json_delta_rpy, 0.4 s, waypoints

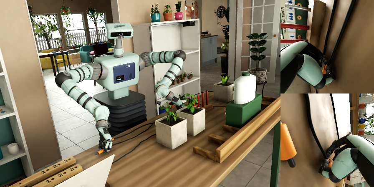R 578 -466 2, 7 -54 -84, 99 13 0, 0, tips 15 31 90, 17 46 91, 6 37 57. L 494 184 0, -8 54 -84, -99 -14 0, 0, tips 14 -31 90, 16 -46 91, 6 -37 57. Base. Camera 1474 -848 564, -78 56 -29, 60 79 -9

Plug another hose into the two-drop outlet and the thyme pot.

{"right": {"position": {"x": 0.0, "y": 0.0, "z": 20.0}, "rotation": {"roll": 0.0, "pitch": 0.0, "yaw": 0.5}, "thumb": {"thumb_x": 1.0, "thumb_y": 6.0, "thumb_z": -3.0}, "index": {"index_x": 0.0, "index_y": -7.0, "index_z": -3.0}, "middle": {"middle_x": 0.0, "middle_y": 0.0, "middle_z": -3.0}}, "left": {"position": {"x": 0.0, "y": 0.0, "z": 4.0}, "rotation": {"roll": -0.5, "pitch": 0.3, "yaw": 0.3}, "thumb": {"thumb_x": 1.0, "thumb_y": -7.0, "thumb_z": -3.0}, "index": {"index_x": 1.0, "index_y": 8.0, "index_z": -3.0}, "middle": {"middle_x": 0.0, "middle_y": 0.0, "middle_z": -3.0}}, "base": {"forward": -0.1, "left": -0.3, "turn_left": 0.0}}
